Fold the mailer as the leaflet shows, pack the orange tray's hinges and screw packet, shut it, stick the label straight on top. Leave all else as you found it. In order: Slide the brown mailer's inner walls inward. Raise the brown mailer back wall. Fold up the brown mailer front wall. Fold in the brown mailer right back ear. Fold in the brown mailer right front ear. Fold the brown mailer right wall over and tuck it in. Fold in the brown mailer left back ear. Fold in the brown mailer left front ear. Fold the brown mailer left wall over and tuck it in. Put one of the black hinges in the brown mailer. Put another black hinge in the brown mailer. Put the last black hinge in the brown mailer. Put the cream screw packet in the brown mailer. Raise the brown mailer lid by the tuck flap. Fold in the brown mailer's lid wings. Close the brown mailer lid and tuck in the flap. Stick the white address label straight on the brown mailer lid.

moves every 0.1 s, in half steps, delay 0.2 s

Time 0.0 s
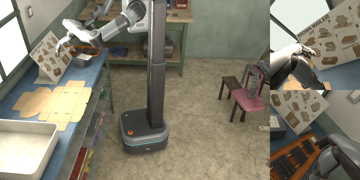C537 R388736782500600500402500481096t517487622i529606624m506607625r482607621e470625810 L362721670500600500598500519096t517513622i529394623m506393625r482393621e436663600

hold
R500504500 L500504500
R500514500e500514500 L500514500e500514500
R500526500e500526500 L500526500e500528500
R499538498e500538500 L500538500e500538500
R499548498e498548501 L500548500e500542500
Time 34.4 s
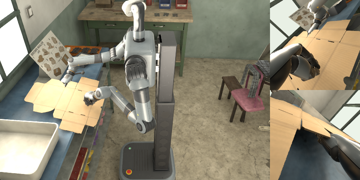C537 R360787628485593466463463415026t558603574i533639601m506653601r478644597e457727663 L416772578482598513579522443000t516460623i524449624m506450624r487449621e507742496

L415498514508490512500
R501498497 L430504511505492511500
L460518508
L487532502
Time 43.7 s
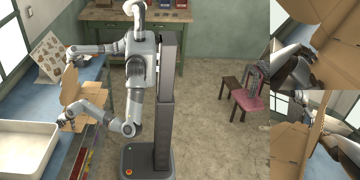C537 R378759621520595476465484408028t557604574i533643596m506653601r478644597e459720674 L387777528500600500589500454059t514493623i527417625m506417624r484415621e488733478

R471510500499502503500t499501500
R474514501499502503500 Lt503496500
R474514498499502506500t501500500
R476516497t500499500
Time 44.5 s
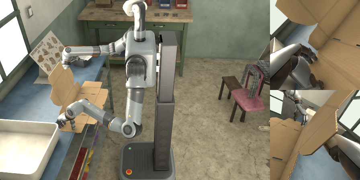C537 R368762622514595473463480409030t560602574i533643596m506653601r478644597e453719670 L387777528500600500589500454060t514493623i527417625m506416624r484415621e489733478

R480520521500504507500i500499501
R500510550498504511500t501500500
R521502580497504514500t501500500i500499501
R530500594499506513500t500500501
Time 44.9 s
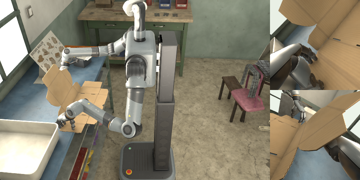C537 R364766626508596472463477410028t558603574i533643596m506653601r478644597e454720670 L387777528500600500589500454060t514493623i527417625m506416624r484415621e488733478

R530498594499506513500
R527498590497506514500t501500500
R526500589496504512500t501500499e548490535
R526500589498504511500e543488531
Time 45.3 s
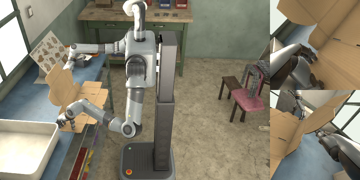C537 R369765644497595470462472412028t558603574i533643597m506653601r478644597e464720677 L387777528500600500589500454060t514493623i527417625m506416624r484415621e488733478

R522498579500504510500t501500500
R510502544t500500501
R500502510500502500500t499500500
Rt499500500
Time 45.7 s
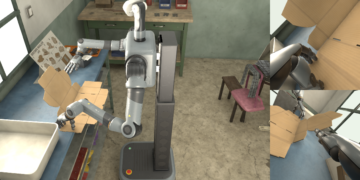C537 R376764663486594469462466414028t559603574i533643597m506653601r478644597e474719684 L387777528500600500589500454060t514493623i527417625m506416624r484415621e488733478

Rt499501500
hold
hold
R492504496t500499500
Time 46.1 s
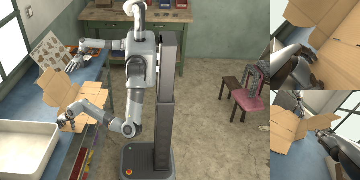C537 R376764665486594469461466414029t559603574i533643597m506653601r478644597e474719684 L387777528500600500589500454060t514493623i527417625m506416624r484415621e488733478

R489506495t499500500
hold
hold
hold
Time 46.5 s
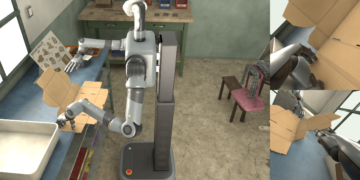C537 R376765664486594469461466414029t558603574i533643597m506653601r478644597e474719684 L387777528500600500589500454060t514493623i527417625m506416624r484415621e488733478

R537508497493502504500 L504498499500502500500
R579516495486506507500 L506466508500506500500
R600516495484508508500 L506458530501518502500t501500500
R603514495482508510500 L514474549501532502500
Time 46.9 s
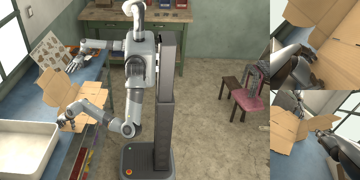C537 R381766664484593466461462416028t557603574i533643597m506653601r478644597e478720684 L387776527501600500588499453059t516491624i527416625m506415624r484415621e489733477

R600520490481506508500 L514490556500536500500
R593524483480504509500 L509496557502536499500
R587526472478502510500 L508500555502536499500
R588528467478500510500e578512462 L510498554502538499500
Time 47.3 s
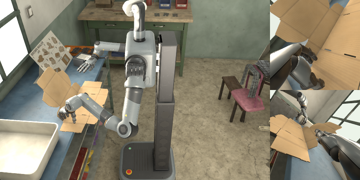C537 R405770661474585454460447425028t557603574i533643597m506653601r478644597e508726681 L390770540501600500573500431059t517491624i527416625m506415624r484415621e482730475

R590528465478500510500e571508459 L513496554502538499500
R588530467478502510500e565508453 L514496556502536499500
R586534466480502509500e558508451 L512498557502536499500
R583538466482502510500e554506451 L509498557502536499500
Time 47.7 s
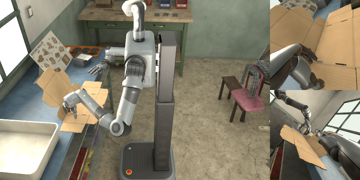C537 R424775653466573441464432436028t557603574i533643597m506653601r478644597e524728671 L392770552502600501550500414059t517491624i527416625m506415624r484415621e473728477

R581540462484504508500e550502452 L509498557502536499500
R581542462486504507500 L511498555502538499500
R581542462486504507500 L511498555502538499500
R575540464487504506500 L510500554502534499500
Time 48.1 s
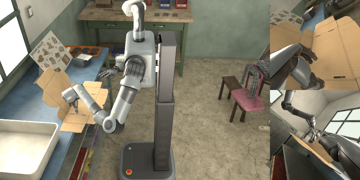C537 R440782646460564435467423445028t557603574i533643597m506653601r478644597e533729663 L394769563502600501527500404059t517491624i527416625m506415624r484415621e466728480

R546524479492502503500 L509510542502524499500
R514508493 L506520530500514500500
R502502499500498500500 L503526519
R500500500 L502532513
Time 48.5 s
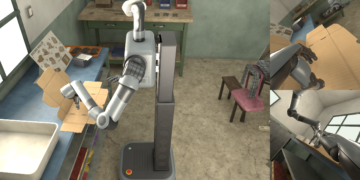C537 R453789640455558431469418452028t558603574i533643597m506653601r478644597e540728654 L397771574503600501504501400059t517491624i527416625m506415624r484415621e457727487

L501534512
L502530511
L502518506
L501518502502500499500
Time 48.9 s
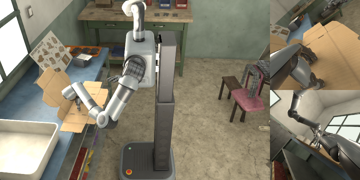C537 R453789640456558431469418451028t558603574i533643597m506653601r478644597e540729654 L397777576503600501504501400060t517493623i527416625m506416624r484415621e457729489

Lt500496500
Li500499500m500498501
Lt500494500
Lt500493501m500497502
R499500503 Li500499500
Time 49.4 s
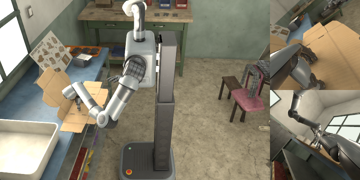C537 R453789640456558431469418451028t558603574i533643597m506653601r478644597e539729654 L397777577503600501504501400061t517495623i527416625m506417624r484415621e456729490

Lt501492501
R498500501 Lt501491500m500496501
hold
Lt501490500
Lm500496501
R509512489 L501520502t501490500m500496501
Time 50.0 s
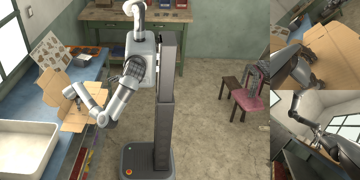C537 R453788640456558431469418451028t558603574i533643597m506653601r478644597e540728654 L397777577502600501504501400061t517494624i527416625m506416624r484415621e456729490

R531536467497500502500 L501524502
R541554450494500502500 L501526502t501489500m500495501
R535560445496500501500 Lt501488500
R520564443497500502500
